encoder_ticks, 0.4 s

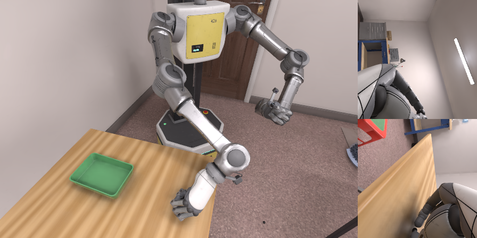R joints 72 32 -93 44 47 -92 65, 768 -442 707, -47 -55 -69, 73 -68 5, 1, tips 18 38 122, 19 63 123, 7 47 80, -11 43 71. L joints 59 34 -82 77 -90 -56 -85, 680 -42 904, 9 -78 62, -99 -12 0, 0, tips 17 -39 134, 18 -61 135, 7 -49 68, -11 -47 60. Torso joints 544. Camera 1016 -536 1273, -70 30 -64, 40 92 -1
2867,2411,985,2548,2578,1004,2788,1,18,38,122,19,63,123,7,47,80,-11,43,71,2722,2440,1110,2927,1024,1413,1077,0,17,-39,134,18,-61,135,7,-49,68,-11,-47,60,544

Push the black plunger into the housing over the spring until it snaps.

2869,2405,984,2537,2580,1008,2784,1,18,38,122,19,64,123,6,47,80,-11,43,71,2721,2440,1110,2927,1024,1413,1077,0,14,-74,117,24,-27,116,7,-49,68,-11,-46,60,544
